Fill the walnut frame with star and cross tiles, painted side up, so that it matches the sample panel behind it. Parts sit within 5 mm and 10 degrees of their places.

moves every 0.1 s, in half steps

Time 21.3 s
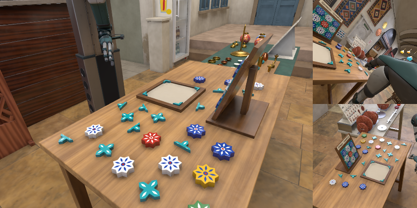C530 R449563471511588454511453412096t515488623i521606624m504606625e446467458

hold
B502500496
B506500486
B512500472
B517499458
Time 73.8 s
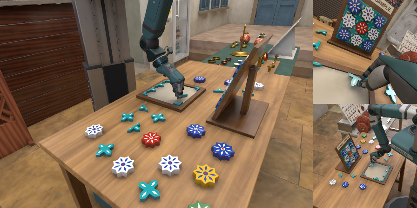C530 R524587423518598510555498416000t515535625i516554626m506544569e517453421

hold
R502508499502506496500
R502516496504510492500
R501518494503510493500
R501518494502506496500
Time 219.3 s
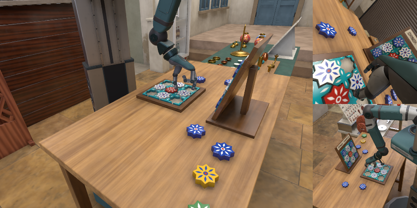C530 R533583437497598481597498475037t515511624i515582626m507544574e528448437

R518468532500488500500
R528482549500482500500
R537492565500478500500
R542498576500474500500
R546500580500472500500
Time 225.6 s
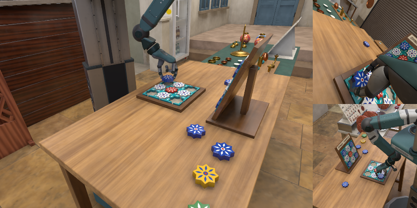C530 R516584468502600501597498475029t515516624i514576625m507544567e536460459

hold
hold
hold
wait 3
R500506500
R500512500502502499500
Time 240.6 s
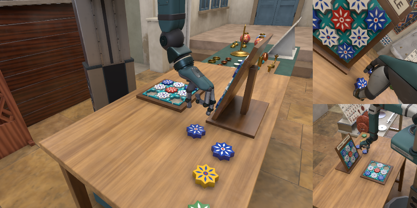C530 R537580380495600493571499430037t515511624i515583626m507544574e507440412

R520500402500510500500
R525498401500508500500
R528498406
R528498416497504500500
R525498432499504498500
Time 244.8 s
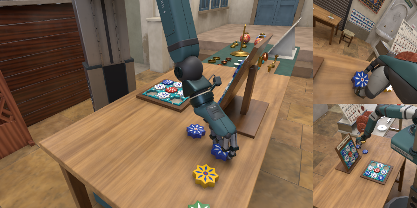C530 R547592349516599504536498407028t515517624i515577625m507544567e500465408

R496502501508528477500
R496502501506520484500
R497492500502512489500
R497478500
R499466506
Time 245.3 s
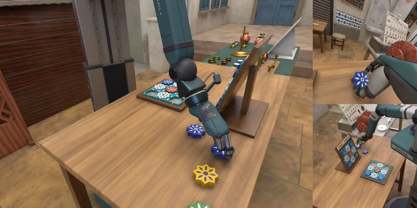C530 R546590349533594504516498401028t515517624i515577625m507544567e499463407

R494460519501498502500
R488460538500496503500
R482466557500494503500
R476478576501492504500
R473490589499490506500
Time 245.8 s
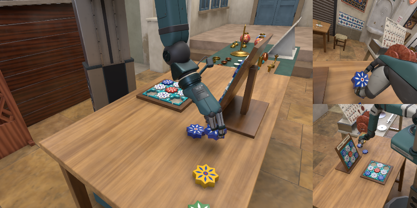C530 R542581360531595505520498402028t515517624i515577625m507544567e501449407

R473498596499488506500
R471502597501488504500
R471502597501488504500
R471500597500488503500
R473500599500486503500
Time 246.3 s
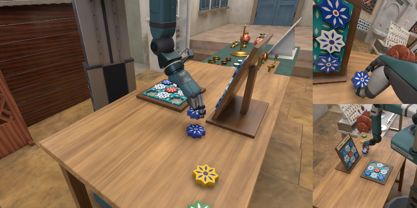C530 R533581386527596507531498405028t515517624i515577625m507544567e506444410

R473500599500486503500
R471500597499484506500
R471502597499484506500
R473504593500484503500
R475510585500486503500
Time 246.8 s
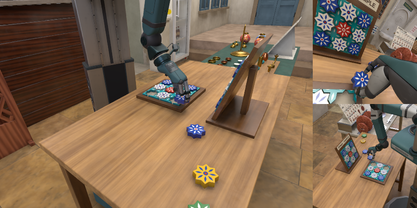C530 R525581411522597509544498410028t515517624i515577625m507544567e512446415

R480514568500488503500
R488516548500490503500
R492512530
R498504514500498500500
hold
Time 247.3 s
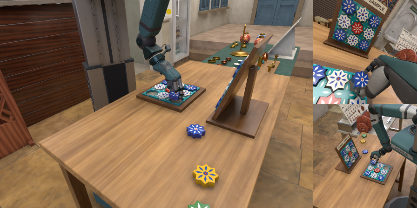C530 R521584422520597510550498414028t515517624i515577625m507544567e515451419

hold
R502500499
hold
hold
hold
R500506500
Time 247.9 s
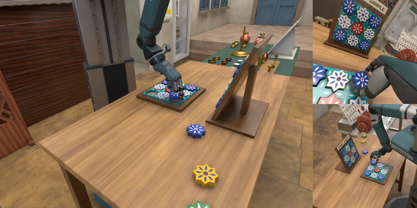C530 R522584422520597510551498414028t515517624i515577625m507544567e516451419

R503512500502502499500
R503514500
R500512500
R500510500
R500508500
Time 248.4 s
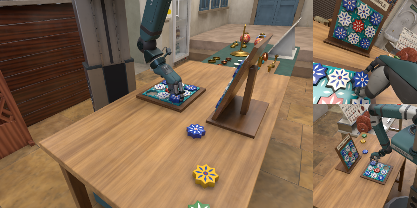C530 R522588422521597510550499413028t515517624i515577625m507544567e516455419

R500506500
R500504500
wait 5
Rt501503500i501497500
Rt499500500i500499500
Rt500498500i500502500
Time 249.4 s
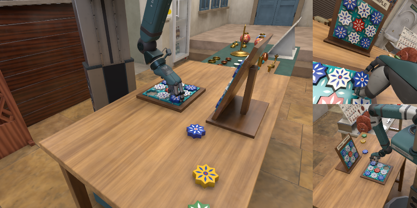C530 R522589422521597510550499413029t514516624i515577625m507544567e516455420

Rt500496500i500504500
Rt500496500i500504500
Ri500503500m500500502
Rt500498500m500500504
Rt501499500i500501500m500500505
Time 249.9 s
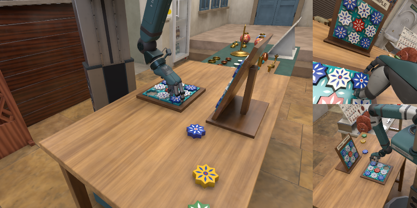C530 R522589422521597510550499413036t514512624i515581625m507544570e516455420

Rm500500505
R498496501
R498486501
R500478500
R501470492
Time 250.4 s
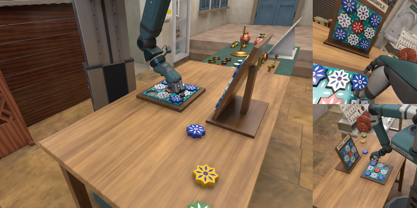C530 R522585422521597510550499413036t515512624i515582625m507544574e516453419

R504464482497498502500m500500501
R507468465496496505500
R513480446494496509500
R516492429494494512500
R519498417491490514500
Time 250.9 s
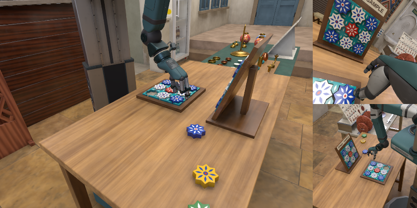C530 R525580411515599507553498415036t515512624i515582625m507544574e512443416

R520498412490488517500
R519498410489486515500
R519498410489486515500
R519498410489486515500
R518498413489486513500
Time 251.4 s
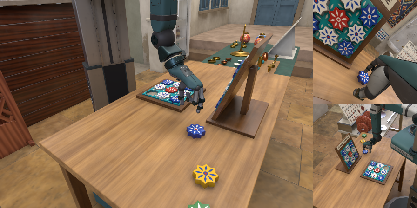C530 R530580385499600497564499423036t515512624i515582625m507544574e506439411

R515500422488486511500
R513500439491488509500
R508498457495492506500
R504498475495496504500
R500500490
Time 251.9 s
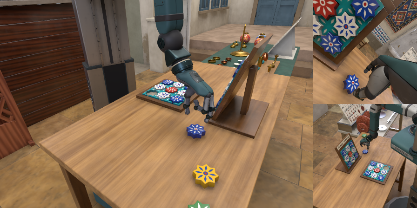C530 R533580373493599491570498429036t515512624i515582625m507544574e504441409

hold
hold
hold
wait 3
R500514500
R500530500
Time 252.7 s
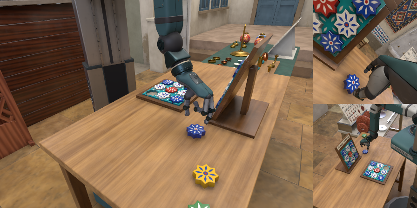C530 R533582373493599491570498429036t515512624i515582625m507544574e504442409

R500540500
R500542500
R500538500
R500530500
R500518500
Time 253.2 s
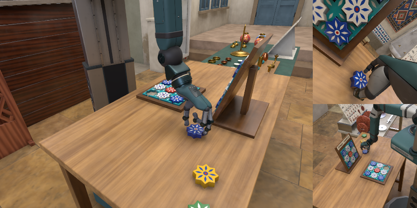C530 R533591373493599491570498429036t515512624i515582625m507544574e504452409

R498510501
hold
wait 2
Rt500505500i500495500
hold
Rt500505500i500495500
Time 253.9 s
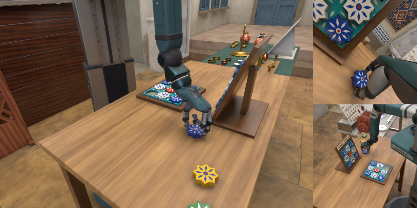C530 R533592373493599491570498429033t515513624i515580625m507544574e504453409

Rt500504500i500495500
Rt499500500i501499500
R500500500t500504500i501495500m500500498
R500500500502504499500m500500497
R499500498504510495500t500506499i500494499
R499500498507518490500t501506499m500500497
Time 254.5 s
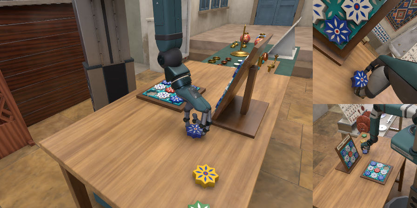C530 R533592373494599492569498427029t515516624i515577626m507544572e503453409

R498500497513528483500m500500497
R496500498516538478500m500500497
R493502497517544473500m500500497
R493502497515542472500
R494502499510538473500
